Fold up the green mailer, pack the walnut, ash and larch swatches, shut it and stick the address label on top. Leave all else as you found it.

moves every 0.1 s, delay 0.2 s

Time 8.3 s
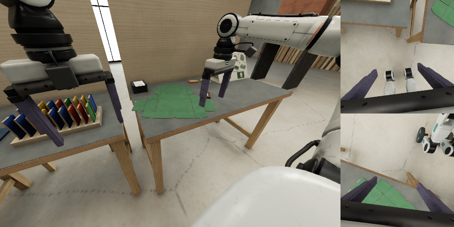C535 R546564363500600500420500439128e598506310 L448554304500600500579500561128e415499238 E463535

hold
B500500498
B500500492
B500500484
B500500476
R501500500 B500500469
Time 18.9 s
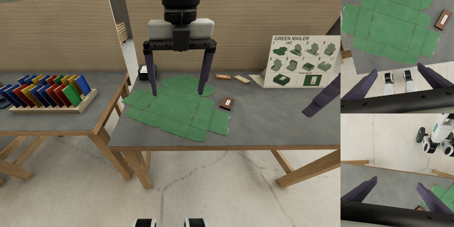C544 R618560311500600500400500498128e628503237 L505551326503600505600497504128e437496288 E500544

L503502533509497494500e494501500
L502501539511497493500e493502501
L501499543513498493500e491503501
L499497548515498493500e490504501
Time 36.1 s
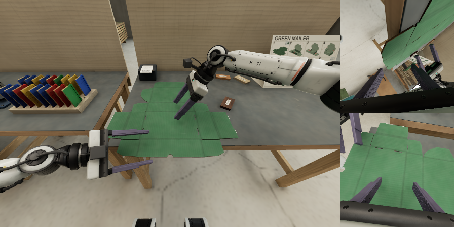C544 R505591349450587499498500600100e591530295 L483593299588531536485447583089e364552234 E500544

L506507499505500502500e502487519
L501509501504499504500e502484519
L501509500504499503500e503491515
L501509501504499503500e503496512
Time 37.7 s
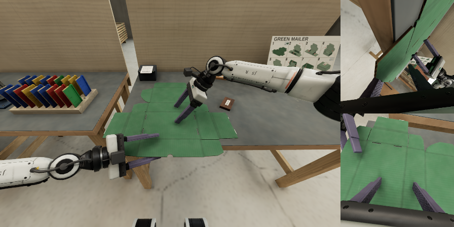C544 R506599350449586500499500600100e591535296 L488600308585534541491434575071e369545254 E500544

L499485500487501505500
L499485503485501506488
L498488506483500507500
L498491508483500507485
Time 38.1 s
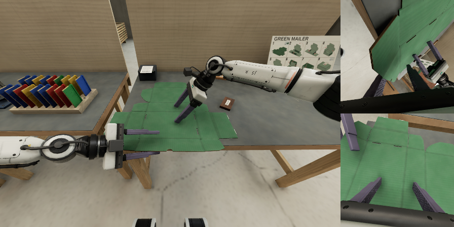C544 R505598351449586500500500600100e591534296 L488594308582547532497449586049e372525260 E500544

L498493509483500508500
L498494510483499509486
L499495510483498509500
L500497511483498508489
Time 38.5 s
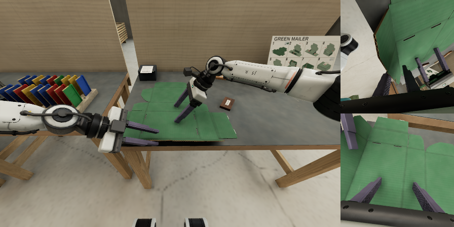C544 R505598351449586500500500600099e591534296 L487590310576563518501472596021e382507265 E500544

L500499513484498508500e522488516
L501501514485498509500e520496518
L501502509489498507500e514500513
L501502502e504502505
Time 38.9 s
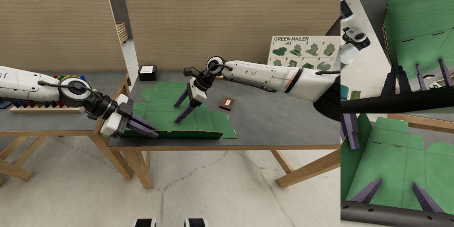C544 R505599351449586500500500600099e591535296 L486590315567575503500496600010e392501272 E500544

L500502499499499501500e498503500
Le499502500
L501502501
L501502502500500500490
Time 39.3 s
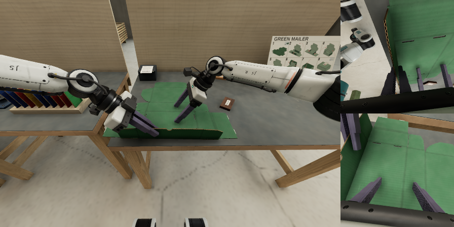C544 R505598351449586500500500600099e591535296 L486590314564577501499500600010e392501273 E500544

hold
hold
hold
L500502500
R501502499
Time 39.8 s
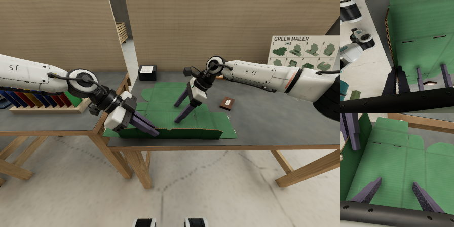C544 R505598351449586500500500600099e591534296 L486590315564577501500499600003e393501273 E500544

R502487499500499499471
R512479501
R525480506
R533487509497503504500
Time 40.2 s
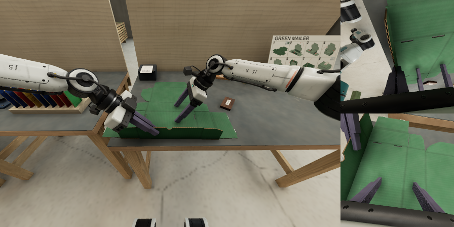C544 R506595350450586500499500600100e592532295 L486589314564577501499499600003e393501272 E500544

R534489509494508510500
R534490509493511512500
R534490509492511513500
R533490508492511513500
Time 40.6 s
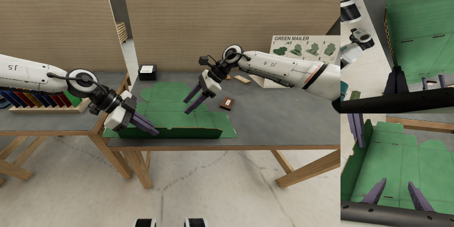C544 R520589354442581499507506600070e602535290 L486589314564577501499499600002e392501272 E500544

R534490508492511513500
R534489509493511513500
R534490509493512513500
R533490509492512513500 L499500500499500497500
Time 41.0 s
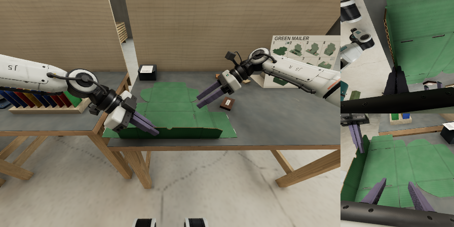C544 R535584357427569501521520596070e609539285 L486589314564577502499499600002e392501272 E500544

R533491509492511513500 L497497500499500493500e480523496
R528500509492511513500 L496495500499500490500
R520511508493511513500 L495495500499500489500e472536491
R508523506493511512500 L497498500499500490500e477532492
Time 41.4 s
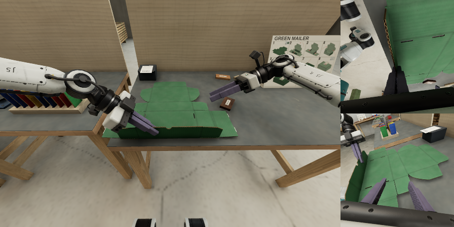C544 R550580361416553508531536588070e613544281 L486588314568573501499499600002e387506270 E500544

R493529503492511512500
R476523500494508509500e504515492
R463511500498504504500
R455502500 L499502500
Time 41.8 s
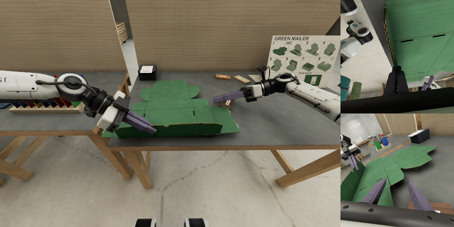C544 R551590363409539517537552577070e615552278 L485587314573568501499499600003e382512268 E500544

R453501500
R453500500
R451500498
R467499500 L503503500497501500500
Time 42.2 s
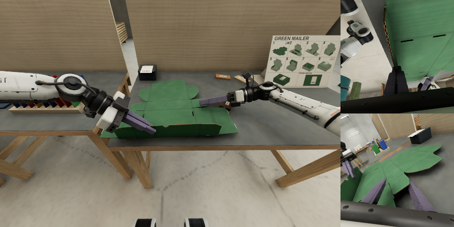C544 R532591363409537519537553576071e612553280 L484587314573568501498500600003e382513268 E500544

R486499500 L505506500494502505500e510502513
L507508500492502508500e516501519
R499499500500500500491 L506508501491503509500e520499521
R498502502 L504506502488503507500e520503521
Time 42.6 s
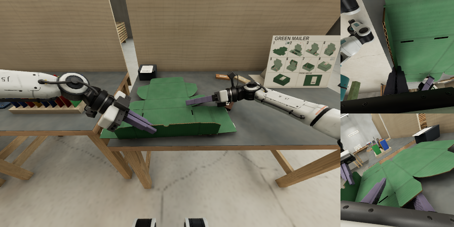C544 R521591363409538518538553576071e610554282 L485588315570571499497505600002e385512272 E500544

R497506504501499500482 L502506503484503505500
R498504502504496499500 L501506504481503504500
R501498498508492496473 L501505504481503503500
R501492494511490494500 L501505505482502502500
